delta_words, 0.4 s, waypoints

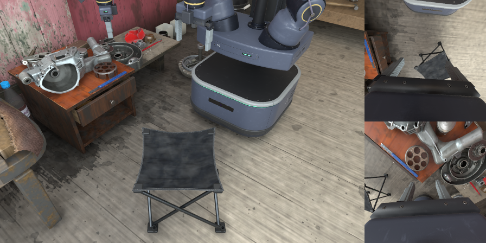R -312 501 1122, 1 100 0, -22 1 98, 55. L 39 417 859, 0 100 0, 79 0 -61, 110. Camera 773, 0 68 74, 100 0 0

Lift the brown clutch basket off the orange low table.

R left 29 down 74 near 14 cw 26
